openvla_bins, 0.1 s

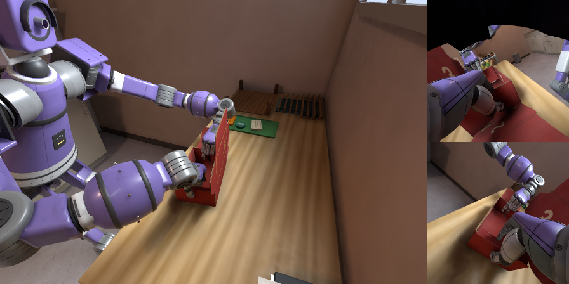R -65 155 633, 3 80 60, 22 -59 78, 15, tips 15 27 123, 15 71 125, 6 43 71, -10 40 63. L -34 60 802, -21 91 35, 34 -27 90, 0, tips 17 -42 123, 16 -53 125, 6 -45 62, -10 -43 56. Base. Camera 1372, -2 -81 -59

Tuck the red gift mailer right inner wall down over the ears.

128 129 129 125 128 129 28 128 128 128 128 127 128 128 128 128 128 128 128 128 128 128 128 128 128 0 128 128 128 128 128 128 128 128 128 128 128 128 128 128 128
